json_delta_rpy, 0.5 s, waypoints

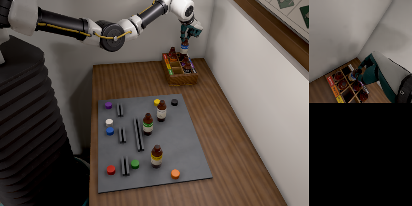R 672 -424 178, 7 21 -98, 96 -29 1, 7, tips 15 31 124, 16 60 126, 7 45 63, -10 42 56, -22 41 51. Base. Camera -311 -872 735, 63 39 -67, 55 -84 3

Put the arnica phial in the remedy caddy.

{"arm": {"position": {"x": 0.0, "y": 0.0, "z": -6.0}, "rotation": {"roll": -0.2, "pitch": -0.2, "yaw": -0.7}, "grip": 0.00, "thumb": {"thumb_x": 1.1, "thumb_y": 13.6, "thumb_z": -3.9}, "index": {"index_x": 1.9, "index_y": -13.5, "index_z": -4.6}, "middle": {"middle_x": 0.0, "middle_y": 0.0, "middle_z": -0.1}, "ring": {"ring_x": -0.1, "ring_y": 0.2, "ring_z": -0.1}, "little": {"little_x": 0.8, "little_y": -0.8, "little_z": 0.7}}, "base": {"forward": 0.1, "left": 0.1, "turn_left": 0.1}}
